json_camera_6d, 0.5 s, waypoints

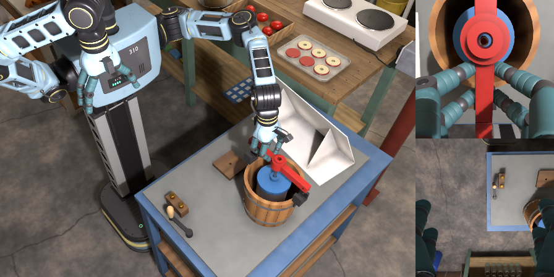R -238 -113 882, 0 64 77, 75 -51 42, 112, tips 19 -66 131, 19 66 131, -19 66 131, -19 -66 131. L 188 45 1152, 11 73 68, -76 50 -42, 13, tips 18 14 130, 19 -15 130, -19 -15 130, -19 14 129. Base. Camera 1199, 0 -64 -77
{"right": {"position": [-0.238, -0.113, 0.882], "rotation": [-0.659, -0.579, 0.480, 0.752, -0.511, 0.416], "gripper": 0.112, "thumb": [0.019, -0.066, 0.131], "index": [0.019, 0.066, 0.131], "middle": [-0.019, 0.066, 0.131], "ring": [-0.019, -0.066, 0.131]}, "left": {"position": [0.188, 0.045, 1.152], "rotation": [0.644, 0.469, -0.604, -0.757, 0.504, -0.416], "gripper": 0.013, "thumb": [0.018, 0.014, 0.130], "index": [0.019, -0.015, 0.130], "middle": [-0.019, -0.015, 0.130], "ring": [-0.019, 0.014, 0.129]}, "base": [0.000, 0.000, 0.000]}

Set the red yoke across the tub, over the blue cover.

{"right": {"position": [-0.239, -0.113, 0.882], "rotation": [-0.659, -0.578, 0.481, 0.752, -0.512, 0.416], "gripper": 0.112, "thumb": [0.019, -0.066, 0.131], "index": [0.019, 0.066, 0.131], "middle": [-0.019, 0.066, 0.131], "ring": [-0.019, -0.066, 0.131]}, "left": {"position": [0.187, 0.051, 1.163], "rotation": [0.645, 0.430, -0.632, -0.750, 0.517, -0.413], "gripper": 0.000, "thumb": [0.018, -0.007, 0.119], "index": [0.019, 0.019, 0.108], "middle": [-0.019, 0.018, 0.110], "ring": [-0.019, -0.018, 0.109]}, "base": [0.000, 0.000, 0.000]}
